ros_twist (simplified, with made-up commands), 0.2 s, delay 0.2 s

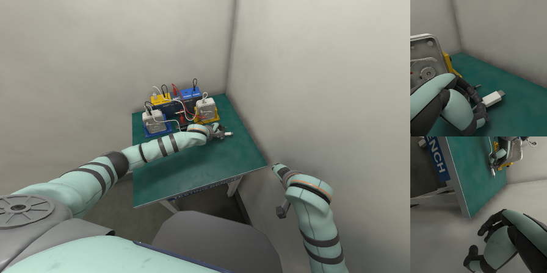R 357 -197 869, 18 -49 -86, 83 54 -14, 12, tips 15 22 90, 15 57 92, 5 37 62. L 543 42 806, 13 -60 -79, -98 -22 0, 0, tips 15 -32 90, 16 -45 91, 5 -37 53. Base. Head 14 49. Camera 121 19 1380, 56 16 -81, 24 -97 -2

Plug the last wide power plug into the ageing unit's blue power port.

right_twist: {linear: {x: 0.000, y: 0.000, z: 0.000}, angular: {x: 0.00, y: 0.00, z: 0.00}}
right_gripper: {position: 0.012}
right_thumb: {thumb_x: 0.000, thumb_y: 0.000, thumb_z: 0.000}
right_index: {index_x: 0.000, index_y: 0.000, index_z: 0.000}
right_middle: {middle_x: 0.000, middle_y: 0.000, middle_z: 0.000}
left_twist: {linear: {x: -0.001, y: 0.002, z: 0.118}, angular: {x: 0.00, y: 0.00, z: 0.00}}
left_gripper: {position: 0.000}
left_thumb: {thumb_x: 0.000, thumb_y: 0.008, thumb_z: 0.006}
left_index: {index_x: 0.000, index_y: -0.007, index_z: 0.006}
left_middle: {middle_x: 0.000, middle_y: 0.000, middle_z: 0.000}
cmd_vel: {linear: {x: 0.000, y: 0.000}, angular: {z: 0.00}}
head: {pan: 0.00, tilt: 0.00}
